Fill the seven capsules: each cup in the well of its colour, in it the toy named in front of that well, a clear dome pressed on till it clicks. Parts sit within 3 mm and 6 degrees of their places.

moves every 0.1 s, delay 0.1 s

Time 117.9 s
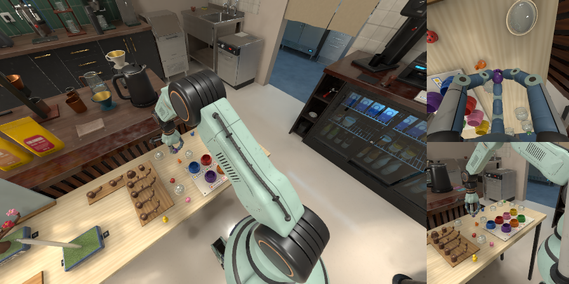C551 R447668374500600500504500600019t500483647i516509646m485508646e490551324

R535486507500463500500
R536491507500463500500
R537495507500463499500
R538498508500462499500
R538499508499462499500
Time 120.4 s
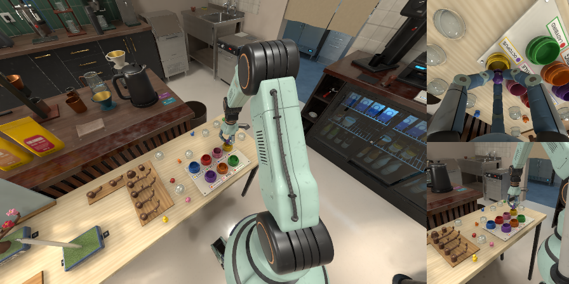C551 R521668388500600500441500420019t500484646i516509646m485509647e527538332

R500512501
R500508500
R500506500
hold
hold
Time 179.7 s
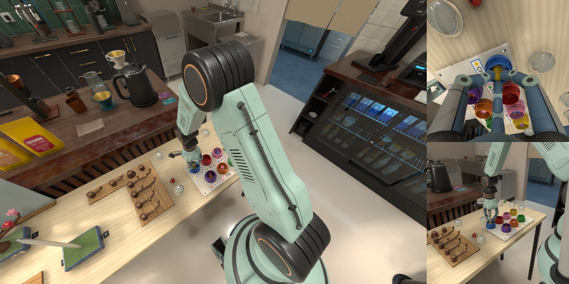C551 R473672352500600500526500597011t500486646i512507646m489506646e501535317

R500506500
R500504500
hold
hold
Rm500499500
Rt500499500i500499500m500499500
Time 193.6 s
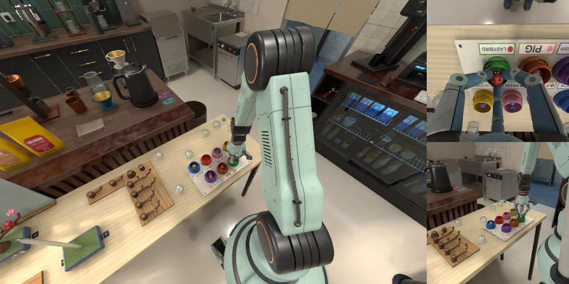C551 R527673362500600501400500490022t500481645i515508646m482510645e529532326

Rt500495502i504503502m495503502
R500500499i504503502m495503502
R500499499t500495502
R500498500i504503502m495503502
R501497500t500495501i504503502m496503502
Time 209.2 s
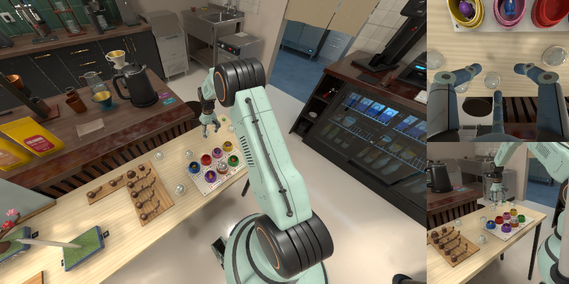C551 R491663405500600499401500490066t500459647i535521647m465521647e514551338

R489511530
R492513520
R496509510
hold
hold
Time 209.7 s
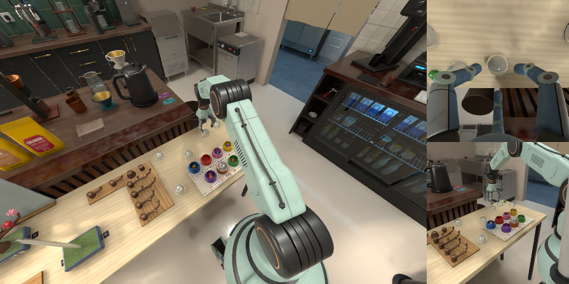C551 R486668418500600499401500490066t500459647i535521647m465521647e512567345

hold
R500507501t500505500i496497500m504497500
R499515501
R500520501t500506500i496497500m505497500
R500521501t500506500i496498500m505497500
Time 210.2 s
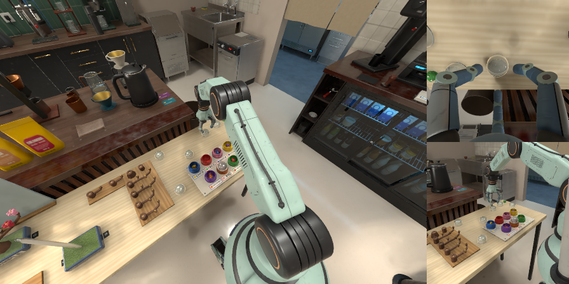C551 R486671419500600500401500490059t500462647i533519647m467519647e512569346

R500518500t500506500i496498500m505497500
R500514499t500506500i496498500m505497500
R500509500t500506500i496498500m505497500
R500506500t500506500i496498500m505497500
Rt500501500i499500500m501500500
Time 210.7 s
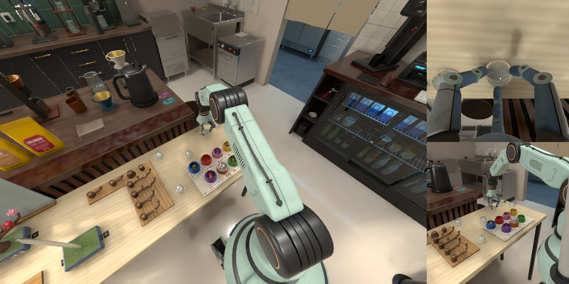C551 R486680419500600500401500490043t500472647i527516647m474515647e511574347

Rt500506497i492495497m508496497
Rt500512495i485491494m515491493
Rt500516493i480488491m520488490
Rt500515494m519489491
hold
R500500500
R500494500
R500485499
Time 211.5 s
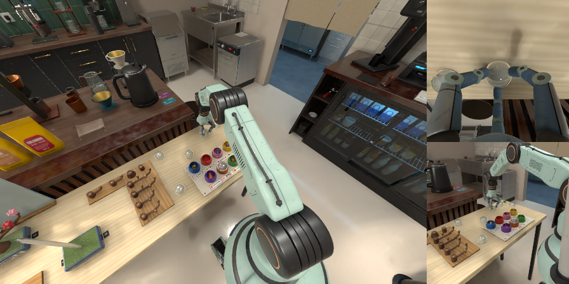C551 R486680419500600500401500490040t500474646i526515646m476514646e511575347

R501475495
R501469490500501500500
R502468478
R504470466500501500500
R506478457
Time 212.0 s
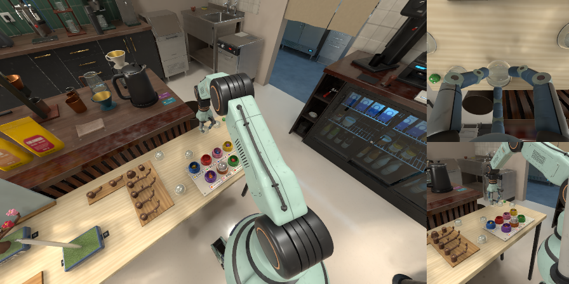C551 R487666412500600500400500491040t500474646i526515646m476514646e512561342

R506486452499502499500
R506493450499502499500
R506497450
R506499449499501500500
R507500449499502500500
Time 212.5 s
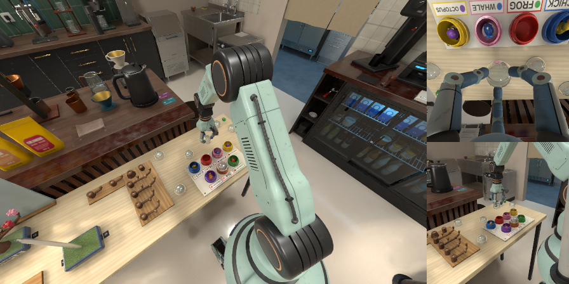C551 R490660386500600501400500493040t500474646i526515646m476514646e513539328

R506500449
R506500449499501500500
R506500449499502500500
R506501450
R506502453499501500500
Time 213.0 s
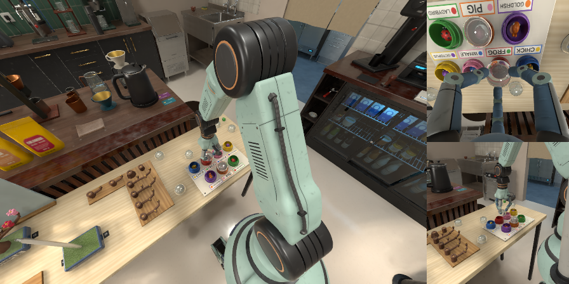C551 R493660358500600501400500497039t500474646i526515646m476514646e515526315

R505503457499501500500
R504506466
R503508476499501500500
R502506487
hold
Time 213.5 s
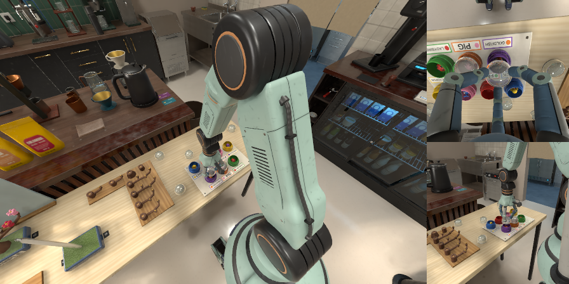C551 R496663339500600500400500498039t500474646i526515646m476514646e515522308

R500500500
hold
R500501500
R500508501
R501515501
R501515501
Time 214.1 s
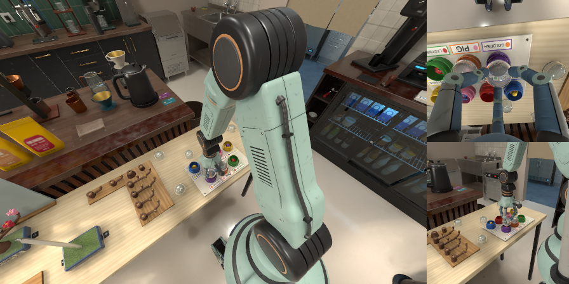C551 R496666339500600500400500499039t500474646i526515646m476514646e514523309

R500511500
R500509500
R500508500
R500508500
R500511500
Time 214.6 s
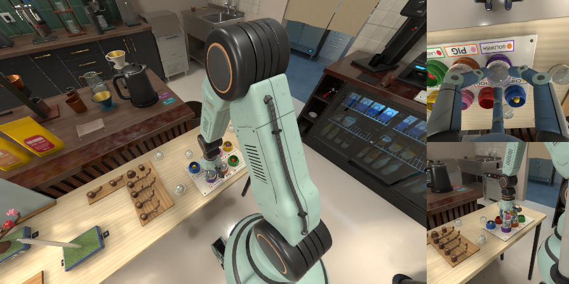C551 R496670339500600500400500499040t500474646i526515646m476514646e511526313

R500513500500500500500
R500514500
R500515500
R500516500
R500517500
R500518500
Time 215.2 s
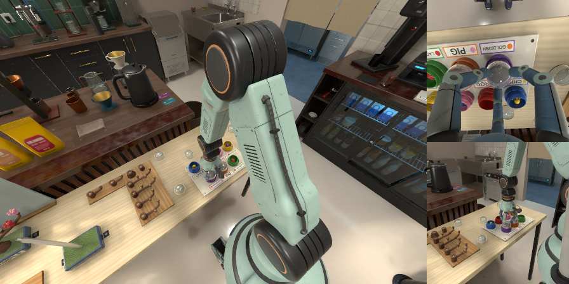C551 R496671340500600500400500499040t500474645i526516644m476514644e511527315

hold
R500517500
R499513500
R499509500
R499505500
R499502500
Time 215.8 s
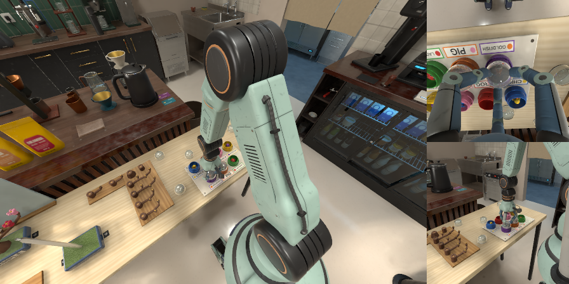C551 R496671339500600500400500499040t500474645i526516644m476514644e511527314

R499502501
hold
hold
R500502500t500513495i483491494m516491494
R499500501t500511497i487493496m513493496
R499500501t500509498i489494497m511494497
